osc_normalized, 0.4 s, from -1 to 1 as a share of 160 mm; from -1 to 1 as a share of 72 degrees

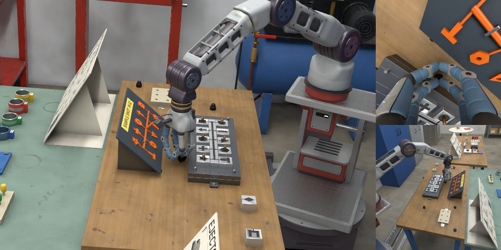R 947 -314 34, 0 0 -100, -44 -90 0, 0, tips 18 -5 146, 18 8 146, -18 7 145, -18 -6 145. Base. Camera 2455 261 967, -83 -30 -46, -38 92 8

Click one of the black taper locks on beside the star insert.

[0.045, -0.024, 0.005, 0.000, 0.000, 0.000, 1.00, 0.000, 0.000, 0.000, 0.000, 0.000, 0.000, 0.000, 0.000, 0.000, 0.000, 0.000, 0.000, 0.000, 0.000, 0.000]
